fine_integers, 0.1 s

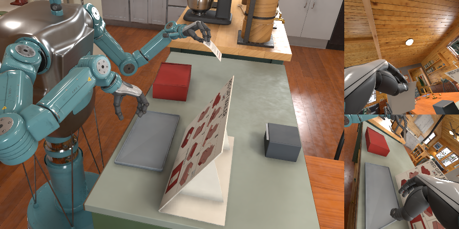R 389 -189 173, 0 0 -100, 77 64 0, 46, tips 15 16 124, 21 77 125, 4 77 125. L 585 311 263, 62 -68 -39, -50 4 -87, 0, tips 16 -42 124, 22 -53 125, 4 -53 125. Base. Camera 641 -995 739, -12 82 -56, 99 17 4
38884,-18899,17348,13276,28432,-32,4561,1511,1642,12419,2122,7719,12514,402,7686,12502,58513,31137,26344,-12686,20986,-15903,0,1577,-4248,12427,2167,-5291,12462,394,-5335,12544,0,0,0

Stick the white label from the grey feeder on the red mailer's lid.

38885,-18879,17355,13274,28432,-25,4551,1532,1695,12410,2120,7696,12548,400,7668,12497,59741,28594,26344,-12537,21153,-15974,15,1568,-5400,11993,2062,-4412,12080,425,-4908,12334,-518,1376,141
